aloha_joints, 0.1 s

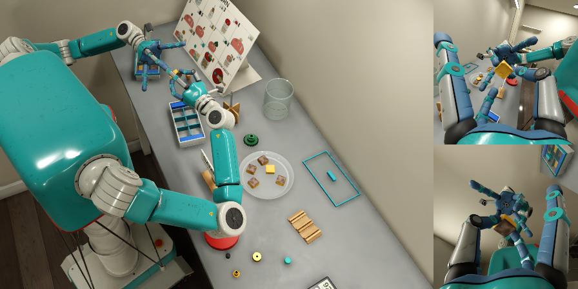R joints 38 37 -37 111 -64 37 6, 405 0 302, 1 100 0, -86 1 -50, 26, tips 0 -20 123, 83 0 118, 0 19 122, -83 0 118. L joints 29 37 -25 113 -62 48 -86, 399 55 302, 0 -100 2, -51 1 86, 46, tips 0 30 123, 95 0 110, 0 -29 123, -96 0 109. Torso joints 559. Base. Camera -82 -775 1272, 36 43 -83, 77 -63 1
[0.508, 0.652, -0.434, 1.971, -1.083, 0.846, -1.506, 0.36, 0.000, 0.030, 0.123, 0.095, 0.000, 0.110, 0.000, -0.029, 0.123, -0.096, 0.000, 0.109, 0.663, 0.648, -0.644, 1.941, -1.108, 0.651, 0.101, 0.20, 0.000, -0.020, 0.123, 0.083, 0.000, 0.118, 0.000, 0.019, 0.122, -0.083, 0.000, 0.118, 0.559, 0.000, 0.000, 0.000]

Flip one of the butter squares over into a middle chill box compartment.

[0.509, 0.654, -0.434, 1.971, -1.084, 0.846, -1.504, 0.36, 0.000, 0.030, 0.123, 0.097, 0.000, 0.108, 0.000, -0.029, 0.123, -0.096, 0.000, 0.109, 0.662, 0.650, -0.646, 1.944, -1.111, 0.649, 0.104, 0.09, 0.000, -0.016, 0.121, 0.083, 0.000, 0.119, 0.000, 0.013, 0.120, -0.083, 0.000, 0.118, 0.559, 0.000, 0.000, 0.001]
